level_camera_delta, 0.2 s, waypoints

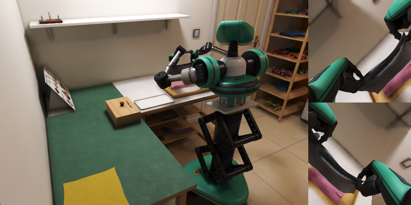R 345 580 1858, -10 97 22, -58 -24 78, 0, tips 15 39 124, 18 53 125, 7 45 63, -10 43 56, -22 42 51. L 172 580 1780, -11 97 21, 25 23 -94, 0, tips 16 -40 124, 18 -54 125, 7 -45 63, -10 -43 56, -22 -42 51. Base. Camera 815, 0 47 88, 100 0 0

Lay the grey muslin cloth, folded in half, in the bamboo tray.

R499502506t502514495i501486494m500500500r500500500l500500500 L499502506498500499501t500485495i501516494m500500500r500500500l501501501 B500500500
